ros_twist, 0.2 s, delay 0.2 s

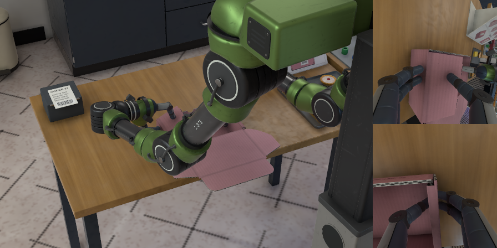R 597 -95 823, 3 -2 -100, -10 -100 2, 4, tips 0 -11 144, 12 10 145, -12 11 144. L 622 127 890, 12 -67 -73, -8 -74 67, 46, tips 0 32 146, 12 -30 147, -12 -32 147. Base. Camera -666 764 2009, 69 -38 -62, -49 -87 -1

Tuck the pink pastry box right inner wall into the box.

right_twist: {linear: {x: 0.000, y: -0.002, z: 0.000}, angular: {x: 0.00, y: 0.00, z: 0.00}}
right_gripper: {position: 0.001}
right_thumb: {thumb_x: 0.000, thumb_y: 0.000, thumb_z: 0.000}
right_index: {index_x: 0.000, index_y: 0.000, index_z: 0.000}
right_middle: {middle_x: 0.000, middle_y: 0.000, middle_z: 0.000}
left_twist: {linear: {x: 0.000, y: -0.012, z: -0.048}, angular: {x: 0.79, y: 0.11, z: -0.07}}
left_gripper: {position: 0.046}
left_thumb: {thumb_x: 0.000, thumb_y: 0.000, thumb_z: 0.000}
left_index: {index_x: 0.000, index_y: 0.000, index_z: 0.000}
left_middle: {middle_x: 0.000, middle_y: 0.000, middle_z: 0.000}
cmd_vel: {linear: {x: 0.000, y: 0.000}, angular: {z: 0.00}}
